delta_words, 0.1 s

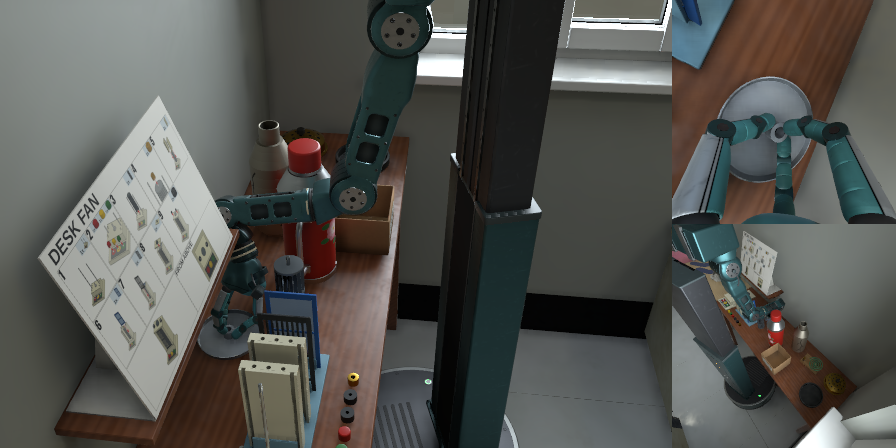R -253 1065 1064, -34 84 -43, -94 -28 19, 16, tips 0 -21 152, 7 4 147, -17 10 151. Base. Camera 1094, -2 60 80, 100 3 0

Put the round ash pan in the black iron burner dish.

R left 1 up 9 away 5 tipaway 1 cw 2 tipright 1 close 15t500510496i499500499m512494494 B500500500
